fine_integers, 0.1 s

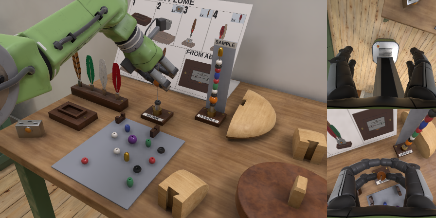R 716 -288 107, 53 -34 -78, -54 -84 0, 0, tips 18 -8 130, 18 4 131, -18 16 130, -18 -17 130. L 381 76 127, 0 0 -100, 0 -100 0, 126, tips 18 74 147, 18 -74 147, -18 -74 147, -18 74 147. Base. Camera 121 -459 405, 82 23 -53, 29 -96 3
71561,-28842,10726,26856,-7781,9519,0,1842,-802,13019,1842,392,13051,-1842,1612,12996,-1842,-1747,13023,38129,7587,12698,-31410,0,34,12610,1842,7401,14657,1842,-7407,14654,-1842,-7407,14654,-1842,7408,14653,0,0,0

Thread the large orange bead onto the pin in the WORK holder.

71544,-28865,10723,26858,-7778,9524,0,1842,-1052,12919,1842,542,12851,-1842,1462,12846,-1842,-1547,12873,38124,7580,12704,-31406,0,50,12610,1842,7401,14657,1842,-7407,14654,-1842,-7407,14654,-1842,7408,14653,-14,-1,-2
